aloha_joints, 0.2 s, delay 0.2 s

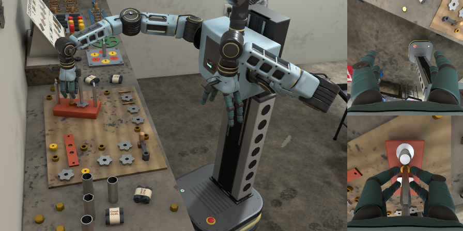R joints 98 41 -115 49 -72 79 -46, 599 -396 109, 0 0 -100, -63 -78 0, 18, tips 19 -17 131, 19 17 131, -19 17 131, -19 -17 131. L joints 138 66 -104 109 -61 112 -44, 377 294 364, 0 0 -100, 0 -100 0, 112, tips 19 66 131, 19 -66 131, -19 -66 131, -19 66 131. Torso joints 642. Base. Camera 1104 984 1051, -50 -64 -59, -81 58 6
[2.414, 1.159, -1.809, 1.905, -1.065, 1.963, -0.763, 1.00, 0.019, 0.066, 0.131, 0.019, -0.066, 0.131, -0.019, -0.066, 0.131, -0.019, 0.066, 0.131, 1.711, 0.707, -2.015, 0.847, -1.256, 1.378, -0.806, 0.16, 0.019, -0.017, 0.131, 0.019, 0.017, 0.131, -0.019, 0.017, 0.131, -0.019, -0.017, 0.131, 0.642, 0.000, 0.000, 0.000]

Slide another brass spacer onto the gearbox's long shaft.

[2.415, 1.160, -1.808, 1.907, -1.064, 1.963, -0.762, 1.00, 0.019, 0.066, 0.131, 0.019, -0.066, 0.131, -0.019, -0.066, 0.131, -0.019, 0.066, 0.131, 1.797, 0.720, -2.003, 0.868, -1.262, 1.466, -0.796, 0.16, 0.019, -0.016, 0.131, 0.019, 0.017, 0.131, -0.019, 0.016, 0.131, -0.019, -0.017, 0.131, 0.642, 0.000, 0.000, 0.000]
